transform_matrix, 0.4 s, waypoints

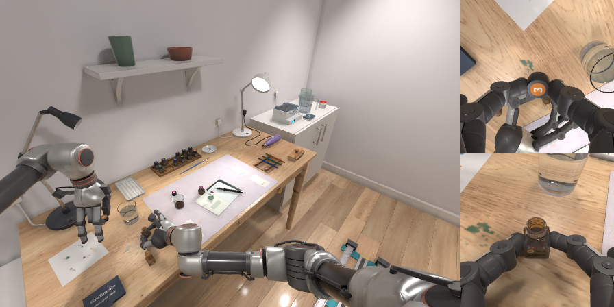R 690 41 776, 71 55 -45, 66 -74 14, 17, tips 0 -19 144, 23 78 145, 0 16 146, -23 78 145. L 702 147 905, 1 0 -100, 94 -34 1, 15, tips 0 18 144, 23 -78 145, 0 -15 146, -23 -78 145. Base. Camera 131 -38 1423, 76 -36 -53, -43 -90 0
right matrix: 0.257 0.660 0.706 0.690 0.399 -0.737 0.545 0.041 0.880 0.141 -0.453 0.776; gripper: 0.017; thumb: 0.000 -0.019 0.144; index: 0.023 0.078 0.145; middle: 0.000 0.016 0.146; ring: -0.023 0.078 0.145
left matrix: 0.345 0.939 0.006 0.702 0.939 -0.345 -0.002 0.147 0.000 0.006 -1.000 0.905; gripper: 0.015; thumb: 0.000 0.018 0.144; index: 0.023 -0.078 0.145; middle: 0.000 -0.015 0.146; ring: -0.023 -0.078 0.145
base: 0.000 0.000 0.000

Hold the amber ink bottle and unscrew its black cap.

right matrix: 0.256 0.659 0.707 0.690 0.398 -0.738 0.545 0.041 0.881 0.142 -0.451 0.770; gripper: 0.002; thumb: 0.000 0.007 0.132; middle: 0.000 -0.024 0.120
left matrix: 0.224 0.975 0.002 0.706 0.975 -0.224 -0.001 0.212 -0.001 0.002 -1.000 0.913; gripper: 0.000; thumb: 0.000 -0.003 0.135; middle: 0.000 0.017 0.128
